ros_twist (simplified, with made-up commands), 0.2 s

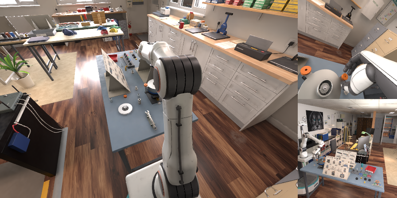R 587 -233 174, 1 -1 -100, -36 -93 0, 33, tips 21 39 177, 34 94 178, 9 93 178, -14 57 94, -31 55 85. Base. Head -22 45. Camera 17 125 689, 66 -27 -71, -37 -93 0

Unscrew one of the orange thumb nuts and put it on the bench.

twist: {linear: {x: 0.001, y: 0.000, z: -0.006}, angular: {x: 0.00, y: 0.02, z: -1.74}}
gripper: {position: 0.033}
thumb: {thumb_x: 0.000, thumb_y: 0.000, thumb_z: 0.000}
index: {index_x: 0.000, index_y: 0.000, index_z: 0.000}
middle: {middle_x: 0.000, middle_y: 0.000, middle_z: 0.000}
ring: {ring_x: 0.000, ring_y: 0.000, ring_z: 0.000}
little: {little_x: 0.000, little_y: 0.000, little_z: 0.000}
cmd_vel: {linear: {x: 0.000, y: 0.000}, angular: {z: 0.00}}
head: {pan: 0.00, tilt: 0.00}
